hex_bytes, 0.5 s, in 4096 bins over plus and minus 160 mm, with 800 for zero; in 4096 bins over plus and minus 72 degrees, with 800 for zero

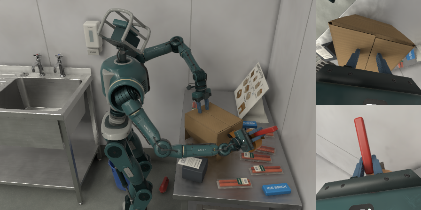R 494 906 1228, 91 -30 28, 41 74 -53, 22. L 250 959 1533, 14 98 -17, 80 -1 61, 48. Base. Camera 1174, -1 52 86, 100 2 0

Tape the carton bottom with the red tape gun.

7C27B17E6800800800FFF7EF7F97A88008008008C6800800800
